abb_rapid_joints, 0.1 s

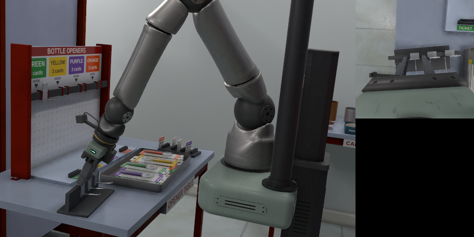R joints -52 32 -23 129 -35 -2 62, 458 217 862, 41 6 -91, 14 -99 0, 38. Torso joints 527. Base. Camera -153 1233 1279, 32 -93 -19, -94 -34 7
MoveAbsJ [-52.4,32.0,-23.1,129.3,-34.8,-1.8,61.5], vmax, fine, tool0;
g_MoveTo 37.9;
Set_torso [527.2];
Set_base [0.0,0.0,0.0];

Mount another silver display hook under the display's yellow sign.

MoveAbsJ [-54.0,32.3,-24.6,129.5,-34.4,-2.2,61.6], vmax, fine, tool0;
g_MoveTo 0.0;
Set_base [0.0,0.1,0.0];
